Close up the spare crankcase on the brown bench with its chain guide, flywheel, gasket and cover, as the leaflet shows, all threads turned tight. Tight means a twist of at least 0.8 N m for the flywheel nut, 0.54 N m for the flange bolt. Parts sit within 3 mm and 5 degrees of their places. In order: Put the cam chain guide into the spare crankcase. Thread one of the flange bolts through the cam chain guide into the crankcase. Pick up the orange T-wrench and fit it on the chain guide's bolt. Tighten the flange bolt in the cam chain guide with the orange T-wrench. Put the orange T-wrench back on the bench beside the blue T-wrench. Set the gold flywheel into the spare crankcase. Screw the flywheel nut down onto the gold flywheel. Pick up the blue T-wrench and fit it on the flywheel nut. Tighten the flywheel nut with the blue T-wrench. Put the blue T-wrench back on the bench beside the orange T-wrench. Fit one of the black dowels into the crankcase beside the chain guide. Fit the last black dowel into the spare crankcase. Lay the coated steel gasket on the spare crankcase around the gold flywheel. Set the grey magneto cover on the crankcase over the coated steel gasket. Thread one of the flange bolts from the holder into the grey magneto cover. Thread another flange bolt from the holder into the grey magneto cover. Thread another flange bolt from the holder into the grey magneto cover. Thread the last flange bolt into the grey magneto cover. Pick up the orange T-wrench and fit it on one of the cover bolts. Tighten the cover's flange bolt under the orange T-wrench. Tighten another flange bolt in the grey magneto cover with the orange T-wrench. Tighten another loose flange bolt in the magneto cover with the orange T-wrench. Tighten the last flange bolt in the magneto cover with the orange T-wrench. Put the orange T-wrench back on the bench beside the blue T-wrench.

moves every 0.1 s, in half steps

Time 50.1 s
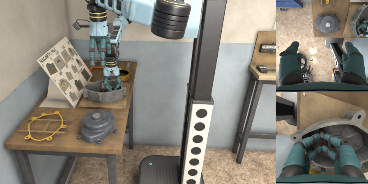C528 R465651545500600500402500481005t519490631i519511630m481506630r481494630e484565613 L465576465500600500507500600112t519566631i519434631m481434631r481566631e521531413

Ri499490497
Ri499490497
Ri499490497
Ri499490496
Ri499490496
R502502502i499490496
R502500502t500504499i499493497m500495498r500505498
Rt500501499i500498499m500498499r500502499
Rt500499500i500501500m500501500r500499500
Rt500497500i500503500m500503500r500497500
Rt500495500i500505500m500505500r500495500
Rt500494500i500506500m500510500r500493500
Rt500497500i500505500m500511500r500494500
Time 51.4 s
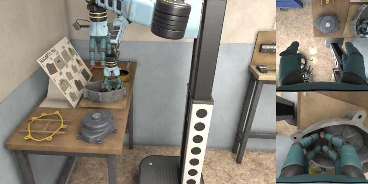C528 R465651545500600501402500481015t519484631i519516631m481509630r481489631e484565613 L465576464500600500507500600112t519566631i519434631m481434631r481566631e521531413

Ri500501500m500512500r500495500
Ri500499500m500511500
R497494503i500498500m500509501
R497486503
R497466503
